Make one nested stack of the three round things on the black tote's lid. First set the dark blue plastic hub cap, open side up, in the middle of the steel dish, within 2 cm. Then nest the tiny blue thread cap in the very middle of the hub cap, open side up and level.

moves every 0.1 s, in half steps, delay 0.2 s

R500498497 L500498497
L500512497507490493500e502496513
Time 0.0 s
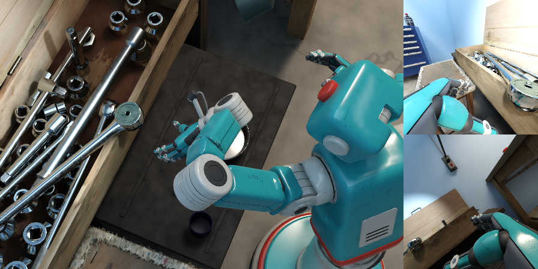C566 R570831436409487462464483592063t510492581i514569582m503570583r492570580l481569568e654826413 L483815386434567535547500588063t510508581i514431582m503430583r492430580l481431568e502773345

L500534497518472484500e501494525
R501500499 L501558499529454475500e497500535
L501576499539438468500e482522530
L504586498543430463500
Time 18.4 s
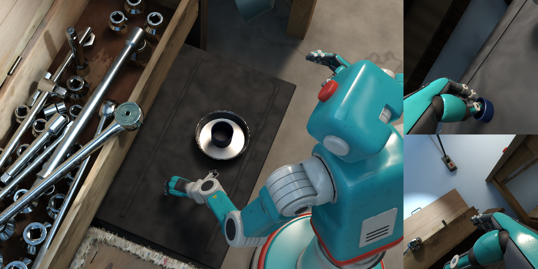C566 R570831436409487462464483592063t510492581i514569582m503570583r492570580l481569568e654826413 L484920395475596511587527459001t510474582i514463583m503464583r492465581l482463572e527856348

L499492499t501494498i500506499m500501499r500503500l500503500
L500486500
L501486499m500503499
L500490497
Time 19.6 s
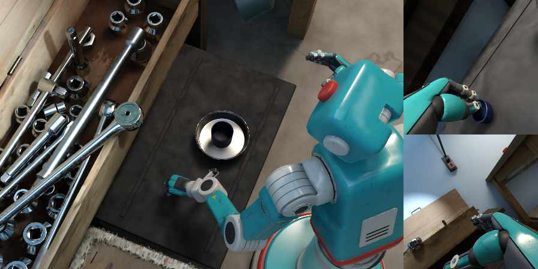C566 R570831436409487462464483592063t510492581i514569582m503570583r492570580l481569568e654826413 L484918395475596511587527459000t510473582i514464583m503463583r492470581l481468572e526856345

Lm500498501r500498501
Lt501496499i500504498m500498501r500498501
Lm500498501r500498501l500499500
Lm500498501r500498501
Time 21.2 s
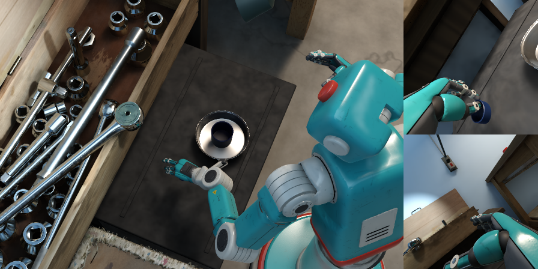C566 R570831436409487462464483592063t510492581i514569582m503570583r492570580l481569568e654826413 L491904403478596516578527443025t509473582i514464583m503411579r490429583l480436570e521852339

L569496579500534500500
L566500576500532500500
L557500565500528500500
L547500552501522499500
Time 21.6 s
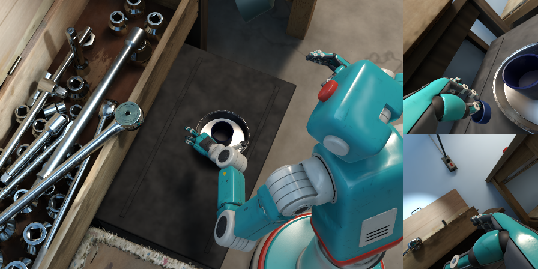C566 R570831436409487462464483592063t510492581i514569582m503570583r492570580l481569568e654826413 L505900420483597520561526425028t509473582i514464583m503405574r490425581l479432568e522854347

L531498535501514499500
L519498521501510499500
hold
hold
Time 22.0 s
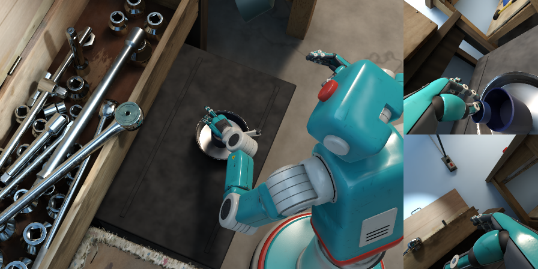C566 R570831436409487462464483592063t510492581i514569582m503570583r492570580l481569568e654826413 L515900431487597522548526416028t509473582i514464583m503405574r490425581l479432568e524855356

hold
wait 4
Lm500494494r500491494l500494496
Lr499490493l497489492
Lr499490493l497490492
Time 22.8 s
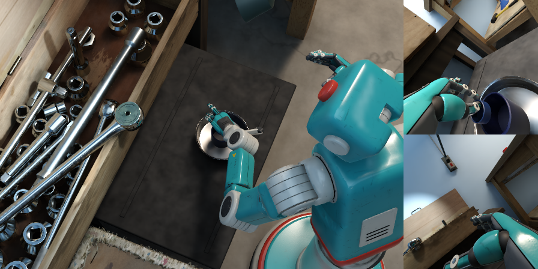C566 R570831436409487462464483592063t510492581i514569582m503570583r492570580l481569568e654826413 L516900432488597523546526415028t509473582i514464583m503405574r490425581l479432568e524855357

Lr499491493l496492492
Lm500499499r499492493
Lr499492493
Lr499492492
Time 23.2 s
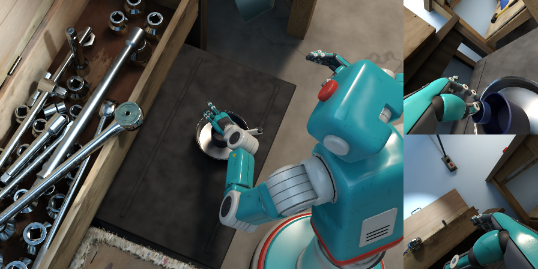C566 R570831436409487462464483592063t510492581i514569582m503570583r492570580l481569568e654826413 L516900432488597523546526415031t509473582i514464583m503399568r489415575l476421559e524855357

Lr499493493
hold
hold
L501514499
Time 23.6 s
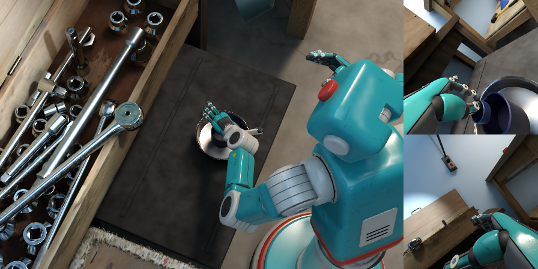C566 R570831436409487462464483592063t510492581i514569582m503570583r492570580l481569568e654826413 L516900432488597523546526415031t509472582i514464583m503398567r489408568l474419556e524855357

L501528501
L501536501
L500536500e510502521
L499536499
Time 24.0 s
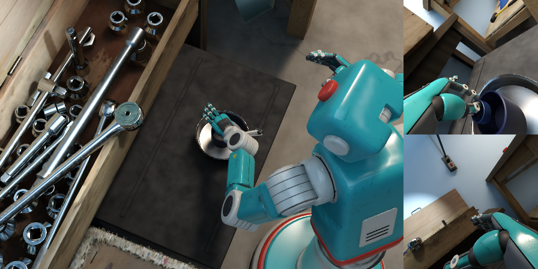C566 R570831436409487462464483592063t510492581i514569582m503570583r492570580l481569568e654826413 L516903433488597523546526415031t509473582i514464583m503398567r488404565l474419556e526856358

L499534499
L501526499
L501518499
L500514497
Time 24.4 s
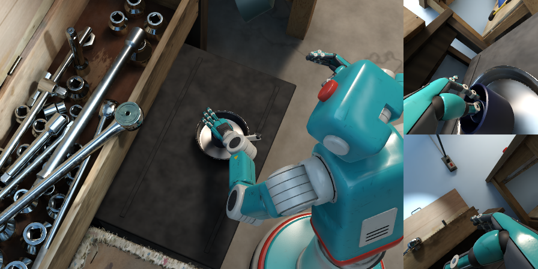C566 R570831436409487462464483592063t510492581i514569582m503570583r492570580l481569568e654826413 L516911433488597523547526415031t509473582i514464583m503398567r488404565l474419556e529856362

L500510497
L500506497
hold
hold
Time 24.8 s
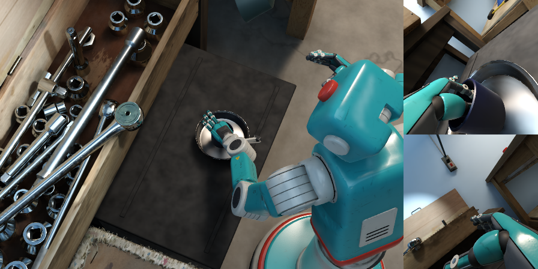C566 R570831436409487462464483592063t510492581i514569582m503570583r492570580l481569568e654826413 L516914433488597523546526415031t509473582i514464583m503398567r488404565l474419556e531857364

hold
hold
Lt500499500i500497500
Lt499500500i500494500
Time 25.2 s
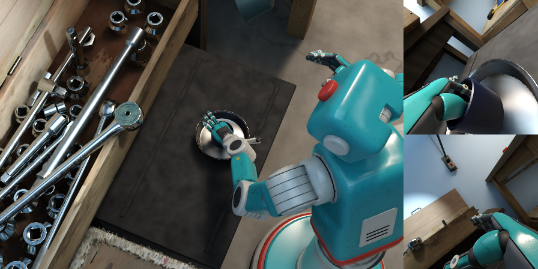C566 R570831436409487462464483592063t510492581i514569582m503570583r492570580l481569568e654826413 L516915433488597523546526415031t509473582i514464583m503398567r488404565l474419556e531857364

Lt500499500i500493500
Lt501500500i500497500
Li500501500
Li500503500
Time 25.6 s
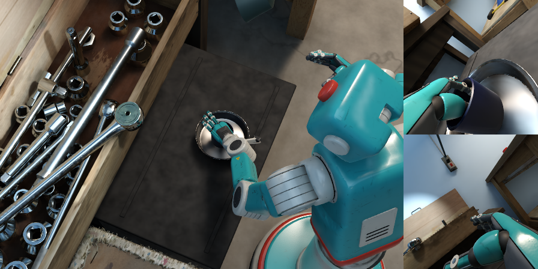C566 R570831436409487462464483592063t510492581i514569582m503570583r492570580l481569568e654826413 L516915433488597523546526415034t509472582i514458583m503398567r488404565l474419556e531857364

hold
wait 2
L500488500
L500480500
L500472497t499500500
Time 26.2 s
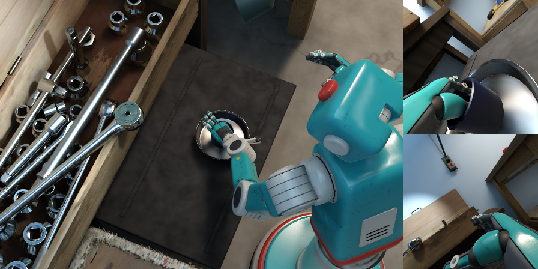C566 R570831436409487462464483592063t510492581i514569582m503570583r492570580l481569568e654826413 L516915433488597523546526415033t509473582i514461583m503398567r488404565l474419556e531857364

L500466497
L500456500
L500454500
L500464497
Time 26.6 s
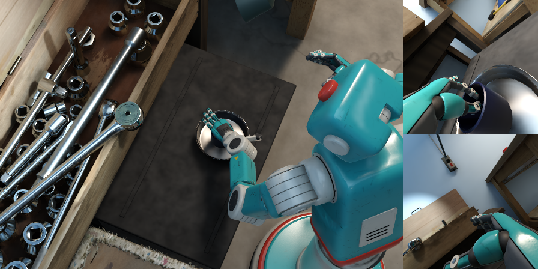C566 R570831436409487462464483592063t510492581i514569582m503570583r492570580l481569568e654826413 L516910433488597523547526415033t509473582i514461583m503398567r488404565l474419556e528856361

L500476497
L501488499
hold
L501498499500500500500
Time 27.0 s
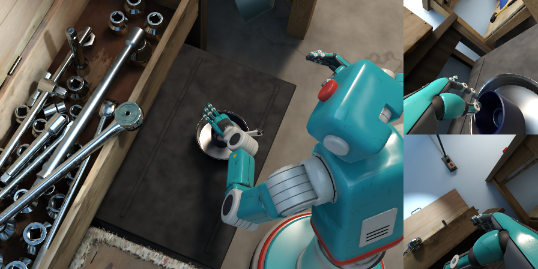C566 R570831436409487462464483592063t510492581i514569582m503570583r492570580l481569568e654826413 L516902433488597523546526415033t509473582i514461583m503398567r488404565l474419556e525856358

hold
L499496499t501505501i499492500m499516513r501515511l502510509
L497484497t501525500i499480500m499542516r503534515l507521515
L496470496t501526500i500480500m500535512r503527511l507517512
L493454496r502517504l505511506
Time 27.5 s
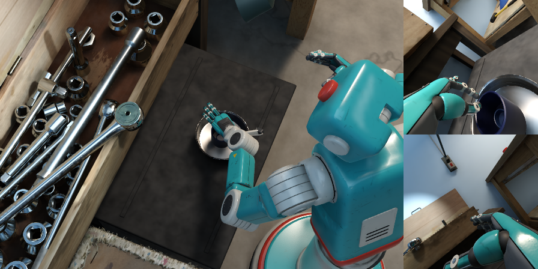C566 R570831436409487462464483592063t510492581i514569582m503570583r492570580l481569568e654826413 L517902433488597523546526415033t509474583i514459583m503402571r488408568l475421559e525856358

L493442496m500506499r501506501l502503501
L494442495
L494452495e474486498
L496466496
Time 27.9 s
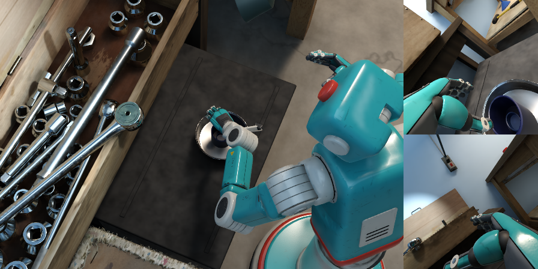C566 R570831436409487462464483592063t510492581i514569582m503570583r492570580l481569568e654826413 L515895432488597523546526415049t510498583i514440583m503437583r491436580l482438571e521854356

L497478497
hold
L499496499
hold
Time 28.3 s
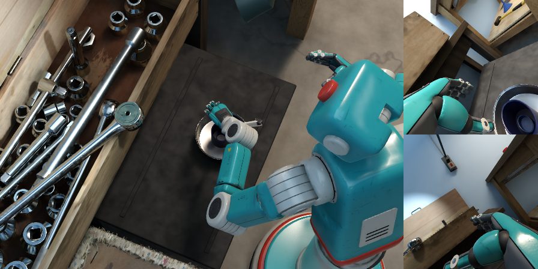C566 R570831436409487462464483592063t510492581i514569582m503570583r492570580l481569568e654826413 L514885432488597523546526415050t510499583i514439583m502439583r492438580l482438571e517852355

hold
hold
hold
hold
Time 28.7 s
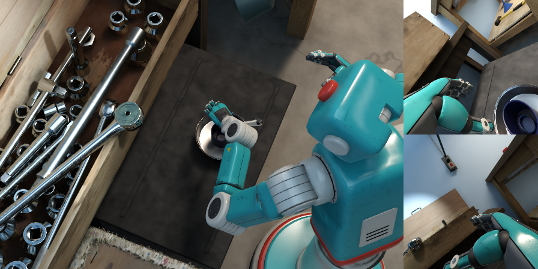C566 R570831436409487462464483592063t510492581i514569582m503570583r492570580l481569568e654826413 L514885432488597523546526415050t510499583i514439583m502439583r492438580l482438571e517852355

hold
hold
hold
hold
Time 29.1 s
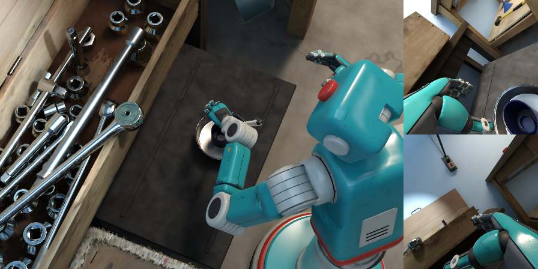C566 R570831436409487462464483592063t510492581i514569582m503570583r492570580l481569568e654826413 L514885432488597523546526415050t510499583i514439583m502439583r492438580l482438571e517852355

done
